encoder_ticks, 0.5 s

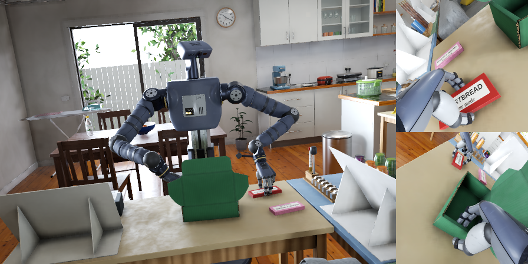R joints 50 31 -65 83 87 -65 -56, 509 -73 72, -1 0 -100, -6 100 0, 29, tips 15 25 125, 23 69 125, 6 69 125, -10 40 66, -21 39 59. L joints -10 64 -38 126 -1 -63 84, 357 314 16, 1 0 -100, -96 -29 -1, 53, tips 15 -11 125, 24 -79 125, 6 -79 125, -10 -42 57, -22 -41 52. Torso joints 751. Base. Camera 1850 113 659, -98 -6 -21, -4 99 -9
2619,2404,1311,2989,3039,1309,1409,29,15,25,125,23,69,125,6,69,125,-10,40,66,-21,39,59,1934,2781,1620,3484,2042,1329,3001,53,15,-11,125,24,-79,125,6,-79,125,-10,-42,57,-22,-41,52,751,0,0,2048

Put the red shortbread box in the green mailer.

2609,2517,1329,3167,2958,1392,1608,29,15,25,125,23,69,125,6,69,125,-10,40,66,-21,40,59,1987,2853,1680,3615,2177,1224,2971,38,16,-29,123,23,-70,124,6,-70,123,-10,-43,55,-22,-42,51,752,0,0,2048
